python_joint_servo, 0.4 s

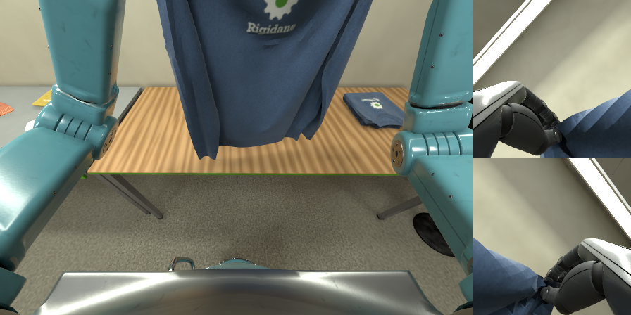R joints 71 26 -15 98 6 -55 23, 654 -305 679, 94 -9 -34, 34 -3 94, 0, tips 15 43 122, 20 57 125, 3 57 125. L joints 80 12 -36 114 -8 -85 38, 564 106 679, 92 1 -39, -39 -1 -92, 0, tips 12 -44 122, 20 -55 125, 4 -56 125. Torso joints 390. Base. Head 0 52. Camera 118 0 639, 62 0 -79, 0 -100 0
right.servo_j([1.238, 0.453, -0.255, 1.708, 0.097, -0.954, 0.400])
right.gripper.move(0.000)
right.move_thumb(0.015, 0.043, 0.122)
right.move_index(0.020, 0.057, 0.125)
right.move_middle(0.003, 0.057, 0.125)
left.servo_j([1.389, 0.213, -0.622, 1.988, -0.136, -1.477, 0.655])
left.gripper.move(0.000)
left.move_thumb(0.012, -0.044, 0.122)
left.move_index(0.020, -0.055, 0.125)
left.move_middle(0.004, -0.056, 0.125)
torso.move(0.390)
base.move(0.000, 0.000, 0.000)
head.move(-0.002, 0.907)

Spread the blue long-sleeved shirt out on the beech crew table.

right.servo_j([1.306, 0.419, -0.272, 1.439, 0.051, -0.760, 0.389])
right.move_thumb(0.019, 0.067, 0.110)
right.move_index(0.020, 0.037, 0.116)
right.move_middle(0.004, 0.047, 0.120)
left.servo_j([1.491, 0.209, -0.780, 1.860, -0.140, -1.455, 0.813])
left.move_thumb(0.019, -0.070, 0.109)
left.move_index(0.020, -0.035, 0.116)
left.move_middle(0.005, -0.045, 0.120)
